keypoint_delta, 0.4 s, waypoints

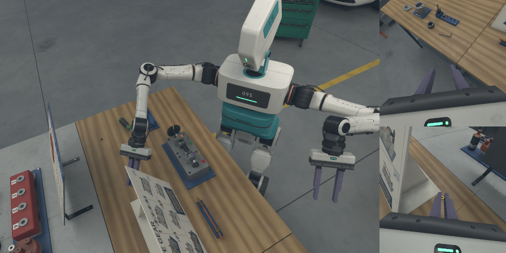R -304 951 550, -21 70 -68, -96 0 29, 9. L 440 833 409, -6 82 -57, -96 10 25, 50. Base. Camera 1025, -4 73 68, 100 5 0

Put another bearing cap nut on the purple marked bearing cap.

R601434576537501501550501486 L500500500 B500500500
